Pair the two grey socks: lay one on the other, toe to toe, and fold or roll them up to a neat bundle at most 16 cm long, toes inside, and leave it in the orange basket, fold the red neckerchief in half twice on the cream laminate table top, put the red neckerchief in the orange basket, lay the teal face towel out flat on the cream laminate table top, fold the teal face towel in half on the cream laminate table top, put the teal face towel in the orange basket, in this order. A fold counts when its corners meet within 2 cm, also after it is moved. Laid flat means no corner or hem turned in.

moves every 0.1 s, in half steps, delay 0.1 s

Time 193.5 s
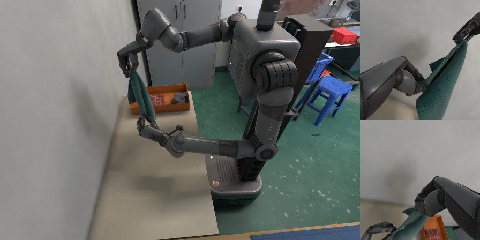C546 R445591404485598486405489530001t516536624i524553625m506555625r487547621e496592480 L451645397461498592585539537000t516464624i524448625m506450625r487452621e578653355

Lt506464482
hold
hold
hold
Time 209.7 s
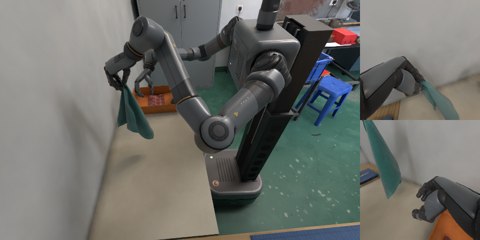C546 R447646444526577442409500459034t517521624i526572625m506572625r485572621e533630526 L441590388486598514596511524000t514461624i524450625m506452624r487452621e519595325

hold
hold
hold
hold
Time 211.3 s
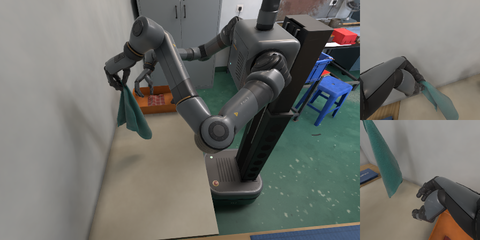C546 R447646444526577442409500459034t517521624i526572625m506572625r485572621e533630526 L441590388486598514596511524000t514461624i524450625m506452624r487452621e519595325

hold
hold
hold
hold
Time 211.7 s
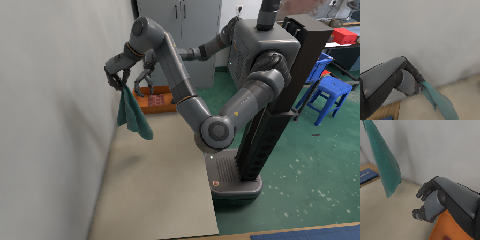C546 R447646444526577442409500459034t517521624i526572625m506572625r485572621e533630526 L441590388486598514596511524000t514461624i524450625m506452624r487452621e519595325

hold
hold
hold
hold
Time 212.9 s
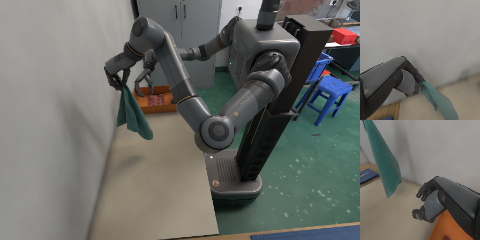C546 R447646444526577442409500459034t517521624i526572625m506572625r485572621e533630526 L441590388486598514596511524000t514461624i524450625m506452624r487452621e519595325

hold
hold
hold
hold
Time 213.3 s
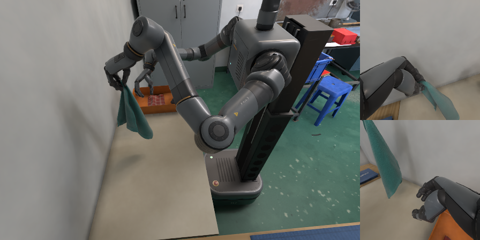C546 R447646444526577442409500459034t517521624i526572625m506572625r485572621e533630526 L441590388486598514596511524000t514461624i524450625m506452624r487452621e519595325

hold
hold
hold
hold
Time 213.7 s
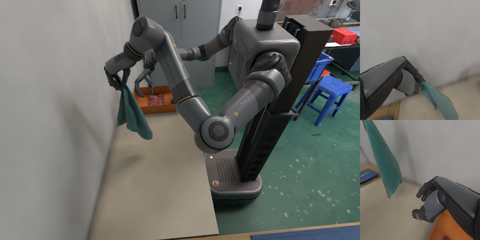C546 R447646444526577442409500459034t517521624i526572625m506572625r485572621e533630526 L441590388486598514596511524000t514461624i524450625m506452624r487452621e519595325

hold
hold
hold
hold
hold
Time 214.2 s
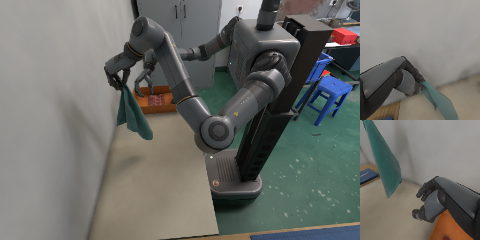C546 R447646444526577442409500459034t517521624i526572625m506572625r485572621e533630526 L441590388486598514596511524000t514461624i524450625m506452624r487452621e519595325

hold
hold
hold
L500498500500506500500
L500498500500514500500
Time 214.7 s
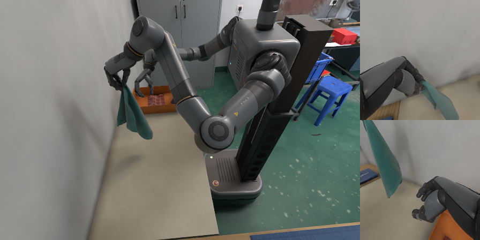C546 R447646444526577442409500459034t517521624i526572625m506572625r485572621e533630526 L441590388486598514597511524000t514461624i524450625m506452624r487452621e519595325

L502500499502520499500
L503502498502524499500
L503500498500528500500
L503498498500530500500
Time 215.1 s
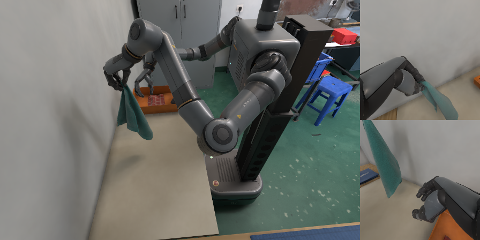C546 R447646444526577442409500459034t517521624i526572625m506572625r485572621e533630526 L442590388488598516599510511000t514462624i524450625m506452624r487452621e521596323

L503500498500532500500
L502500499500532500500
L502500499500532500500
L502500496503530501500
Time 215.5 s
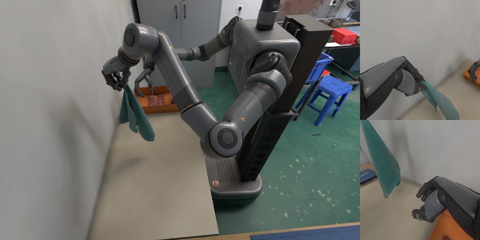C546 R447645444526577442409500459034t517521624i526572625m506572625r485572621e533630526 L442590388492598518599510488000t513462624i524450625m506451624r487452621e523597321

L503500498503530501500
L503498498500532500500
L502500499500532500500
L503500501500532500500
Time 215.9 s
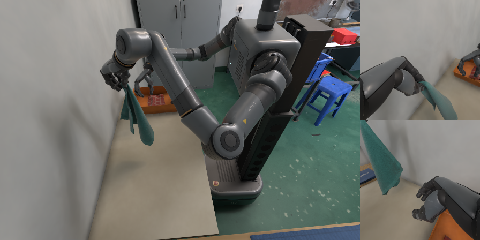C546 R447645444526577442409500459034t517521624i526572625m506572625r485572621e533630526 L443590387497598520592511462000t513461623i524450625m506451625r487452621e524598321

L502500499500530500500
L502498499500530500500
L503500498502532499500
L503498498500532500500
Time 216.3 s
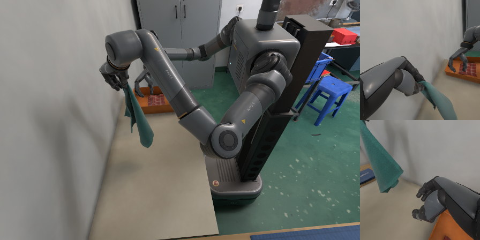C546 R447645444526577442409500459034t517521624i526572625m506572625r485572621e533630526 L444590387502598520581511442000t513461623i524450625m506451625r487452621e523598322

L502498499500532500500
L503500501500532500500
L503502501500530500500
L502500499500530500500
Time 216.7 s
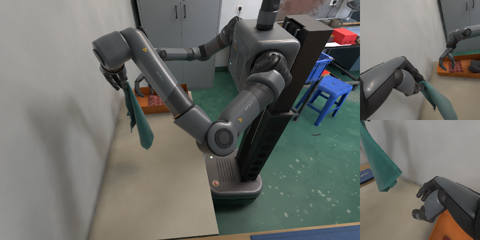C546 R447646444526577442409500459034t517521624i526572625m506572625r485572621e533630526 L444590387506598519567511427000t513461623i524450625m506451625r487452621e521598324

L502498499500530500500
L503498498500532500500
L503500501500532500500
L502500499500530500500
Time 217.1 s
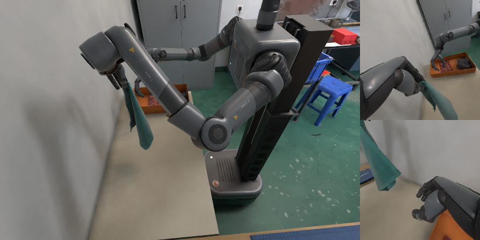C546 R447645444526577442409500459034t517521624i526572625m506572625r485572621e533630526 L445590386510598517546511412000t513461623i524450625m506451625r487452621e517597327

L502500499500530500500
L503500501499532498500
L503500501499532498500
L503498501500530500500
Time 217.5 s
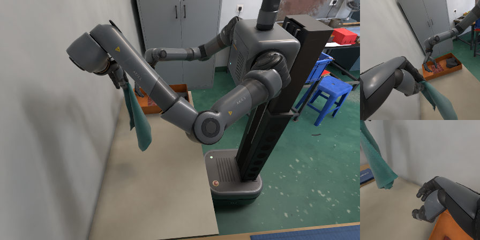C546 R447645444526577442409500459034t517521624i526572625m506572625r485572621e533630526 L445590386515598514524510404000t513461623i524450625m506451625r487452621e513594332

L504498500500528500500e488476510
L504500500500526500500e492468503
L502498499500520500500
L502498499502516499500e494482506
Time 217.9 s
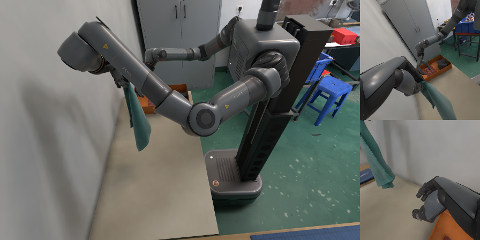C546 R447645444526577442409500459034t517521624i526572625m506572625r485572621e533630526 L446590386517598511504510401000t512461623i524450625m506450625r487452621e510590334

hold
hold
hold
hold
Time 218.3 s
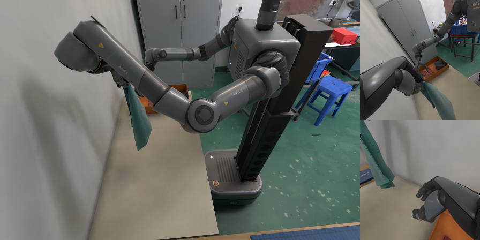C546 R447646444526577442409500459034t517521624i526572625m506572625r485572621e533629526 L446590386518598511499511401000t512461623i524451625m506450625r487452621e509587335

hold
L500500500
L500500500500502500500
hold
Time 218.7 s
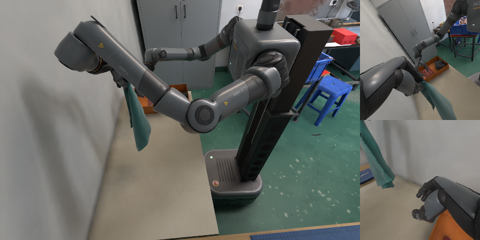C546 R447646444526577442409500459034t517521624i526572625m506572625r485572621e533629526 L446590386518598511499511401000t512461623i524451625m506450625r487452621e509587335

hold
hold
hold
hold
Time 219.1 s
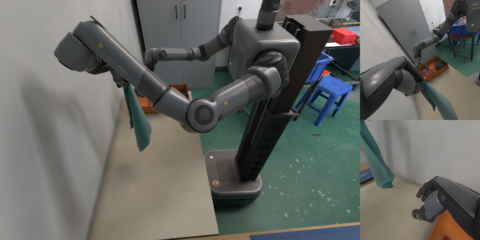C546 R447646444526577442409500459034t517521624i526572625m506572625r485572621e533629526 L446590386518598511499511401000t512461623i524451625m506450625r487452621e509587335

hold
hold
R496498490498496497500t500499500i500501500m500501500r500501500
R491494478495492492500
R483488461490486485500
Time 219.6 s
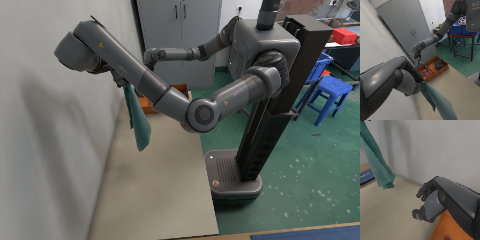C546 R447645444528576441409501458034t517521624i526572625m506572625r485572621e532629526 L446590386518598511499511401000t512461623i524451625m506450625r487452621e509587335

R480484449488482481500
R475482442486480478500
R474482441486480478500
R476480439486478478500
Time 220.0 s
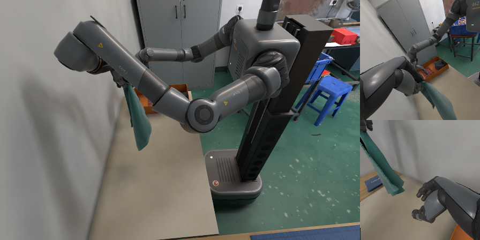C546 R442641432548564440417510445035t517521624i526573625m506573625r485573621e521626516 L446590386518598511499511401000t512461623i524451625m506450625r487452621e509587335

R476480439486478478500
R475480438483480477500
R476482439484480479500
R484488444488482481500
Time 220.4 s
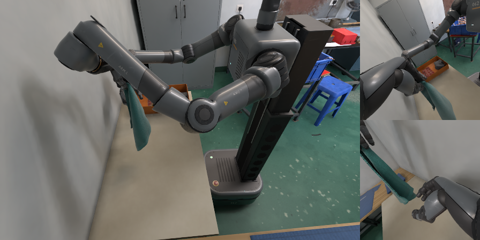C546 R439637420565550442428515432035t517521624i526573625m506573625r485573621e508618499 L446590386518598510499511401000t512461623i524451625m506450625r487452621e509587335

R494494449490486485500
R511502458493490488500
R523508464
R530516472501500497500
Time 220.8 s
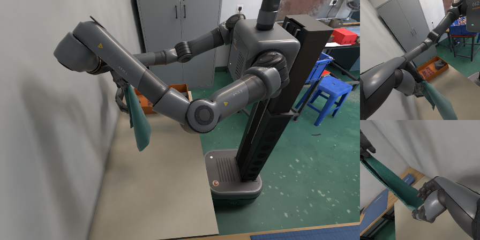C546 R438635409577537447439517423035t517521624i526573625m506573625r485573621e500607482 L446590385518598511499511401000t512461623i524451625m506450625r487452621e509587335

R534518479
R533514481500500500500
R527512483
R516508488
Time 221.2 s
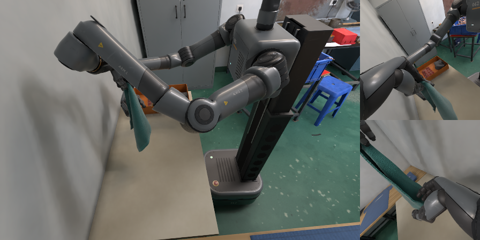C546 R446638403577536448439518422035t517521624i526573625m506573625r485573621e504615484 L446590386518598511499511401000t512461623i524451625m506450625r487452621e509587335

hold
hold
hold
hold
hold
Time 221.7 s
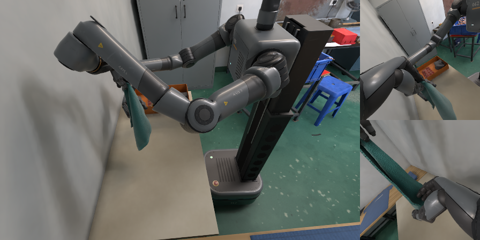C546 R447639402577536448439518423035t517521624i526573625m506573625r485573621e505617485 L446590386518598511499511401000t512461623i524451625m506450625r487452621e509587335

Rt500505500i500495500m500495500r500495500
hold
Rt500505500i500495500m500495500r500495500
Rt500504500i500495500m500495500r500495500
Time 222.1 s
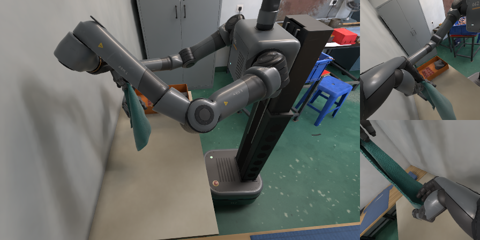C546 R447639402577536448439518423029t517524624i526569625m506569625r485570621e505617485 L446590386518598511499511401000t512461623i524451625m506450625r487452621e509587335

Rt500504500i500495500m500495500r500495500
Rt500504500i500495500m500495500r500495500
Rt500504500i500495500m500495500r500495500
Rt500504500i500495500m500495500r500495500
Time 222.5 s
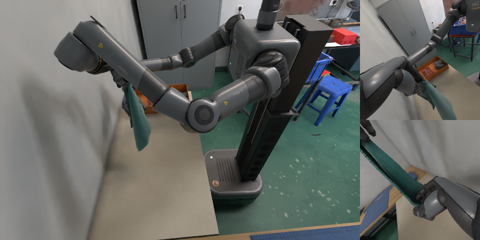C546 R447639402577536448439518423019t517528624i525564625m506564625r486564621e505617485 L446590386518598511499511401000t512461623i524451625m506450625r487452621e509587335

Rt500504500i500495500m500494500r500495500
Rt500505500i499495500m500494500r500495500
Rt500505500i499494500m500494500r500495500
Rt500505500i499494500m500494500r500495500
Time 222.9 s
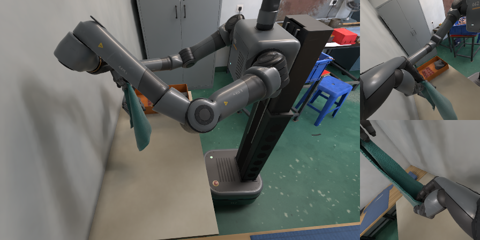C546 R447639402577536448439518423008t517533624i524558625m506557625r486558621e505617485 L446590386518598511499511401000t512461623i524451625m506450625r487452621e509587335

Rt500505500i499494500m500494500r500495500
Rt500506500i499493499m500494499r500495500
Rt500508499m500494499r500495500
Rt501512497i499492498m500495498r500495500
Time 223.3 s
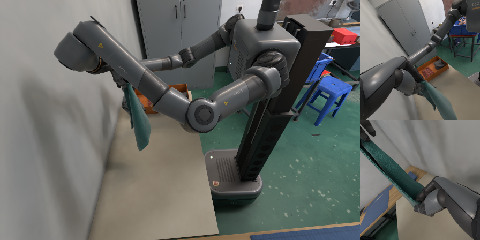C546 R447639402577536448439518423002t517535625i524554626m506552626r487553621e505617485 L446590386518598511499511401000t512461623i524451625m506450625r487452621e509587335

Rt503526490i499485494m500490495
Rt505537482i498478489m500486492
Rt505540480i498476489m500485492
hold
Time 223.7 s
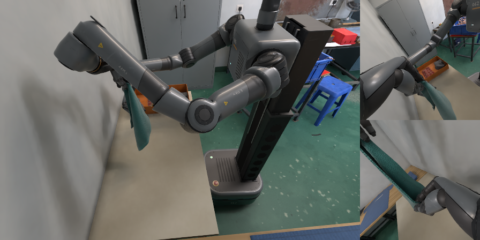C546 R447639402577536448439518423000t516535625i524552625m506552627r487548621e505617485 L446590386518598511499511401000t512461623i524451625m506450625r487452621e509587335

hold
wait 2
R501498502 L500500500500498500500
R499496506501502502500 L501502497500494500500
R498494511503504505500 L500502493498488501500
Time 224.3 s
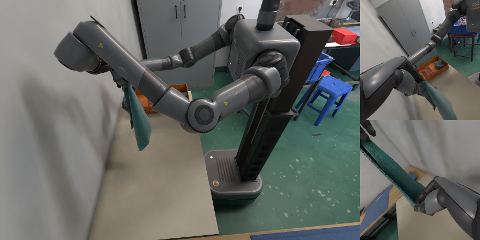C546 R447639402577536448439518423000t516535625i524551625m506552627r487547621e505617485 L446590386518598511499511401000t512461623i524451625m506450625r487452621e509587335

R497492518508508509500 L498504489498480501500
R497488525510510512500 L500506488500474500500
R497486528511512514500 L499508487500470500500
R497484525513512513500 L499508487500470500500
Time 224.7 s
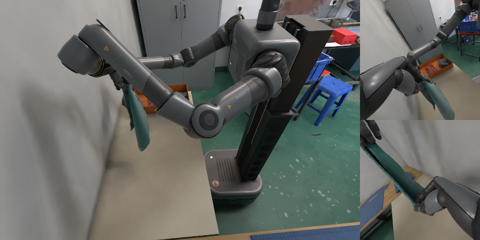C546 R446638405573542446435518426000t516535625i524551625m506552627r487547621e507619491 L446591384517598512510510401000t512461623i524451625m506450625r487452621e512589331

R497484525513512513500 L499510487500470500500
R495484527511512514500e509498544 L499512487500470500500
R495482527511512514500t506540480e508496542 L499512487500468500500
R497482525511512514500 L499512487500468500500e533508470
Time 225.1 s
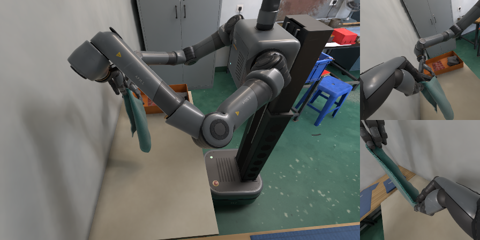C546 R444635411562556444426517435000t516536625i524551625m506553627r487547621e509620500 L445594381513598516535510407000t513460623i524451625m506450625r487452621e518592325

R496482524512512516500 L498514489500468500500e531502471
R495480522514510515500 L498516489498468501500e531502474
R497478521513510513500 L499516491500470500500
R497478521511512514500 L499516491500470500500
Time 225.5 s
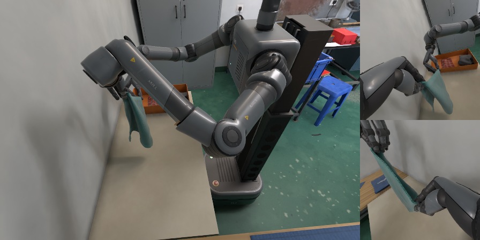C546 R443631417550567445419514443000t516536625i524551625m506553627r487547621e511620507 L445597379509598518556510418000t513460623i524451625m506450625r487452621e525593319

R496478519511512514500 L497516492500468500500
R496478519511512514500 L498516494498468501500
R497478518512512516500 L500518496498468501500
R496478517514512515500 L498520497500470500500
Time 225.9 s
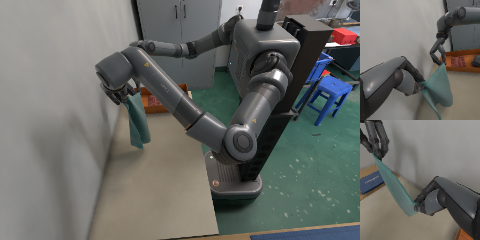C546 R442627421537576447413510452000t516536625i524551625m506553627r487547621e512618512 L444600377505598520573510433000t513460623i524451625m506450625r487452621e531595315

R497476514513512513500 L498520497500470500500
R497474514511512514500 L498520497500468500500
R497476514511510514500 L497520499500468500500
R496476512511510514500 L498520501498468501500
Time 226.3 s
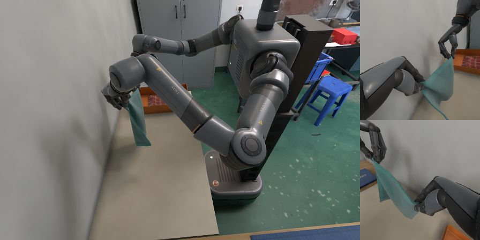C546 R440623424526584452408505460000t516536625i524551625m506553627r487547621e512616516 L443604376501598520585510448000t513460623i524451624m506450625r487452621e536595312

R496474509511512514500 L498520501498468501500
R496474509514512515500 L497522502500470500500
R496476509513512513500 L498520504499470498500
R498478508510510512500 L498520504499472498500
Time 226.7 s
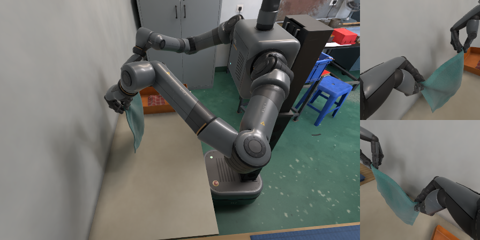C546 R439617427512590457405498468000t516536625i524551625m506553627r487547621e512613517 L443609376496598519595510470000t513460623i524451624m506450625r487452621e538597311

R499482506509508511500 L499514503500478500500
R498488504507506507500 L499510503500484500500
R498494501 L500506500
R500498500 L500502500
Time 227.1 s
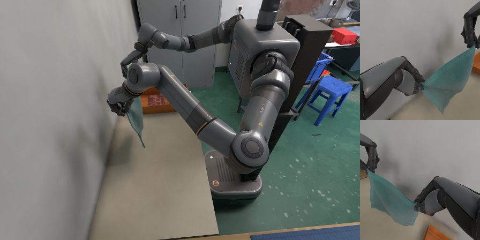C546 R438613428502593464404492475000t516536625i524551625m506553628r487547621e511611518 L442612377493598518599509488000t513460623i524451624m506450625r487452621e537598312

hold
hold
hold
hold
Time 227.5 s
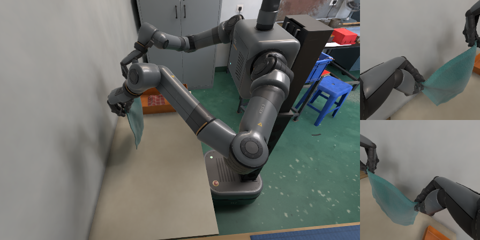C546 R438613429501594465404492475000t516536625i524551625m506553628r487547621e511611518 L442613377493598518599509490000t513460623i524451624m506450625r487452621e537598312

hold
hold
hold
hold
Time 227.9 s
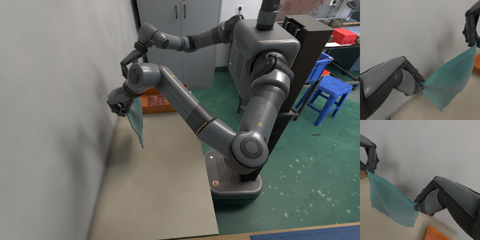C546 R438613429501594465404492475000t516536625i524551625m506553628r487547621e511611518 L442613377493598518599509489000t513460623i524451624m506450625r487452621e537598312

hold
hold
hold
hold
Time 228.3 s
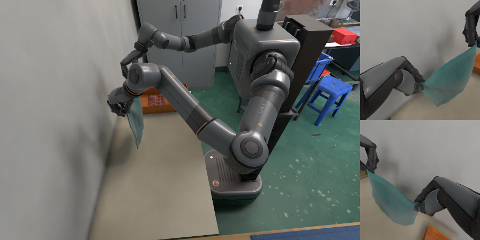C546 R438613429501594465404492475000t516536625i524551625m506553628r487547621e511611518 L442613377493598518599509489000t513460623i524451624m506450625r487452621e537598312

hold
hold
hold
hold
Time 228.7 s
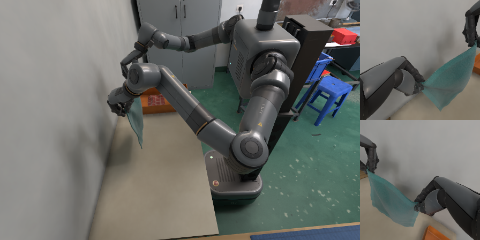C546 R438613429501594465404492475000t516536625i524551625m506553628r487547621e511611518 L442613377493598518599509489000t513460623i524451624m506450625r487452621e537598312

hold
hold
hold
hold
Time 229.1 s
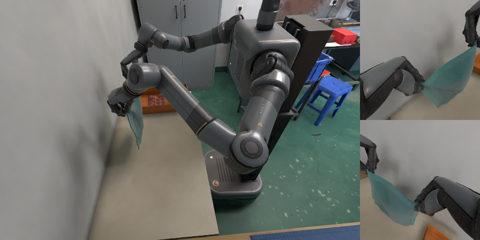C546 R438613429501594465404492475000t516536625i524551625m506553628r487547621e511611518 L442613377493598518599509489000t513460623i524451624m506450625r487452621e537598312

hold
hold
hold
hold
